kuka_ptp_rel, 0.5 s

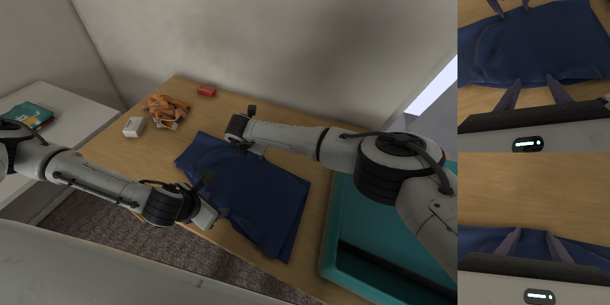R joints 76 -10 -110 52 -122 66 -88, 595 43 773, 46 -13 -88, -27 -96 0, 69. L joints 63 48 -110 131 18 -65 78, 363 115 770, 45 -22 -87, -43 -90 0, 69. Torso joints 368. Base. Head 14 52. Camera 143 19 1331, 60 15 -78, 25 -97 0

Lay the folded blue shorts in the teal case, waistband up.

R: PTP_REL {A1 -0.48, A2 -0.39, A3 -0.13, A4 -1.04, A5 -0.04, A6 -0.45, A7 -0.38}
L: PTP_REL {A1 -0.46, A2 -0.17, A3 -0.08, A4 -0.59, A5 -0.44, A6 0.38, A7 0.06}
L: GRIP(68.3)
